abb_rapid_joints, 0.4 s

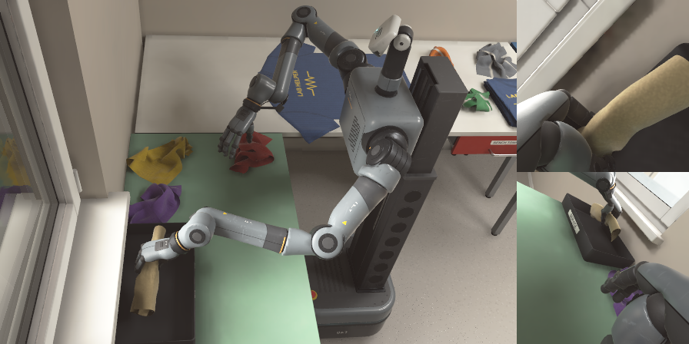R joints 65 84 -82 140 47 -33 44, 475 -79 924, 9 11 -99, 66 74 14, 96, tips 17 -13 122, 29 106 123, 6 107 124, -18 107 121. L joints 36 41 -23 73 27 -52 21, 754 369 868, 21 11 -97, -98 0 -21, 0, tips 17 -39 121, 24 -55 123, 6 -54 124, -14 -60 120. Torso joints 609. Base. Camera 612 1204 2133, -11 -69 -72, -99 8 8
T_ROB_R: MoveAbsJ [65.0,83.6,-81.6,139.7,47.1,-32.9,43.9], vmax, fine, tool0;
T_ROB_R: g_MoveTo 96.0;
T_ROB_R: Set_thumb [17.1,-12.8,121.9];
T_ROB_R: Set_index [29.1,106.1,123.3];
T_ROB_R: Set_middle [5.6,107.1,124.4];
T_ROB_R: Set_ring [-18.0,107.3,121.0];
T_ROB_L: MoveAbsJ [36.2,40.7,-23.0,73.4,27.2,-51.6,21.3], vmax, fine, tool0;
T_ROB_L: g_MoveTo 0.0;
T_ROB_L: Set_thumb [17.3,-39.3,121.4];
T_ROB_L: Set_index [24.2,-54.5,123.3];
T_ROB_L: Set_middle [5.6,-54.0,123.7];
T_ROB_L: Set_ring [-13.7,-59.9,120.2];
Set_torso [609.5];
Set_base [0.0,0.0,0.0];

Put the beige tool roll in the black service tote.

T_ROB_R: Set_thumb [16.8,-12.7,122.4];
T_ROB_R: Set_index [29.0,106.0,123.3];
T_ROB_R: Set_middle [5.6,106.7,124.5];
T_ROB_R: Set_ring [-17.9,107.6,120.7];
T_ROB_L: MoveAbsJ [36.5,40.4,-23.1,72.8,26.5,-51.3,21.7], vmax, fine, tool0;
T_ROB_L: Set_thumb [18.4,-48.2,118.4];
T_ROB_L: Set_index [24.2,-48.5,121.2];
T_ROB_L: Set_middle [5.6,-51.9,122.7];
T_ROB_L: Set_ring [-13.8,-59.2,120.0];
